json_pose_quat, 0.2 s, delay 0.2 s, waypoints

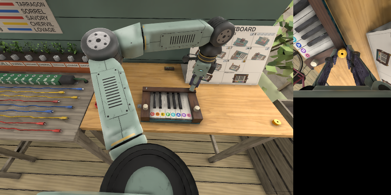R 636 -208 90, 0 0 -100, 89 -46 0, 25. Base. Camera 232 3 495, 62 2 -78, 4 -100 0
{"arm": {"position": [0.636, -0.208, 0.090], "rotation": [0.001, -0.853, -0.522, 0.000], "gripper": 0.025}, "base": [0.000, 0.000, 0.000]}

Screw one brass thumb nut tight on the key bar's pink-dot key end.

{"arm": {"position": [0.636, -0.208, 0.087], "rotation": [0.001, -0.831, -0.557, 0.000], "gripper": 0.000}, "base": [0.000, 0.001, 0.000]}
